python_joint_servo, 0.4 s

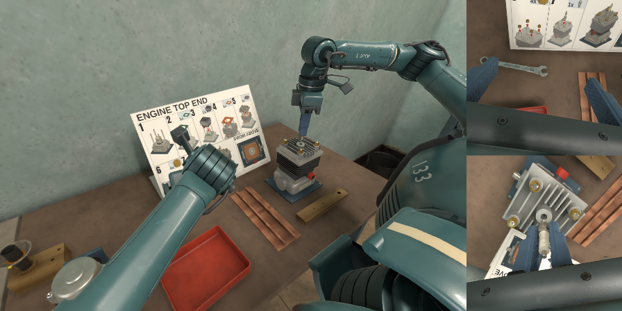R joints 110 27 -90 98 -71 96 -157, 430 -77 216, 0 0 -100, -75 67 0, 14. L joints 113 82 -103 139 -115 64 54, 433 267 183, 69 -13 -71, -18 -98 1, 110. Torso joints 362. Base. Camera 70 389 525, 69 -43 -58, -54 -84 -2
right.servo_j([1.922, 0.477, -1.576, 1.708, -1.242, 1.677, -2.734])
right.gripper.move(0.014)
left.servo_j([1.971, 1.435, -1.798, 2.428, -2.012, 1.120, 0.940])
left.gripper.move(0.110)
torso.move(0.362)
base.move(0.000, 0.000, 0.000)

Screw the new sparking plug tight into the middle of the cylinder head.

right.servo_j([1.911, 0.480, -1.581, 1.718, -1.252, 1.667, -2.730])
right.gripper.move(0.010)
